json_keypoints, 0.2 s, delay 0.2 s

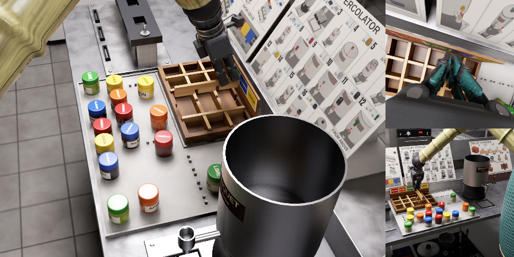R 888 29 117, 32 -13 -94, -36 -93 0, 7. Camera 232 -666 842, 45 56 -69, 80 -60 2
{"arm": {"points": [849.8, 43.8, 229.8, 892.6, 41.3, 116.8, 882.8, 15.9, 117.0]}}

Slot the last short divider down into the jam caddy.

{"arm": {"points": [854.4, 48.3, 207.2, 896.6, 43.0, 94.5, 889.3, 23.9, 94.5]}}
